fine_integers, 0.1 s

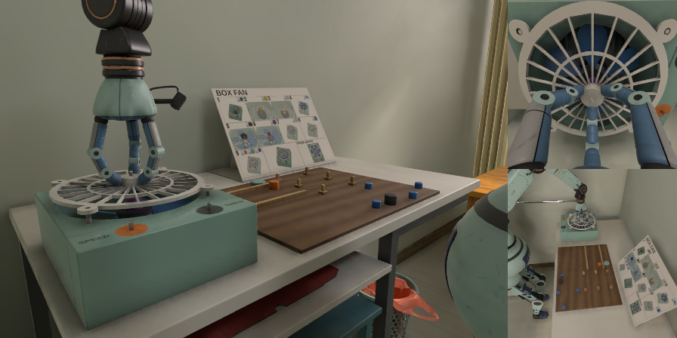R 481 287 128, 1 2 -100, -86 51 0, 29, tips 0 -23 146, 20 11 146, -20 11 146. Base. Camera -65 481 255, 75 -62 -22, -64 -77 -2
48064,28707,12785,-15404,27143,97,2949,0,-2267,14636,1972,1139,14616,-1991,1109,14645,0,0,0

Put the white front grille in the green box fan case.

48065,28708,11984,-15402,27145,92,1495,0,-993,14111,385,242,13824,-368,44,13843,0,1,0
